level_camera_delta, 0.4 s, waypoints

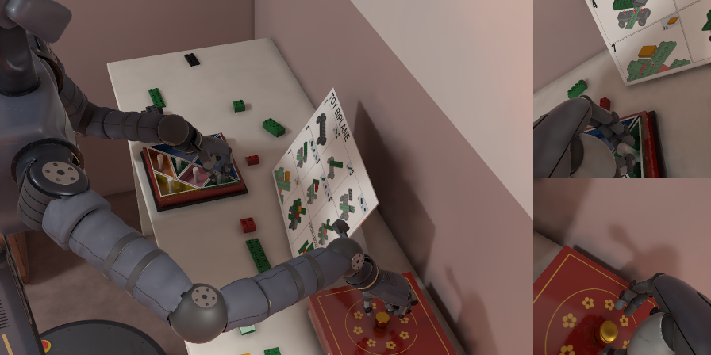R 254 1191 929, 0 100 0, 99 0 16, 46, tips 15 16 124, 24 78 125, 6 78 126, -10 40 66, -21 39 59. L -110 1250 1403, 3 100 1, -79 3 -61, 7, tips 15 -34 123, 23 -55 125, 6 -57 125, -10 -43 56, -22 -42 51. Camera 1304, 1 67 75, 100 -1 0

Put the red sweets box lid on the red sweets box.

R499517501500500501477t500512500i500488500m500488500r500500500l500500500 L500500500500500500498t500501500i500499500m500499500r500501500l500500500
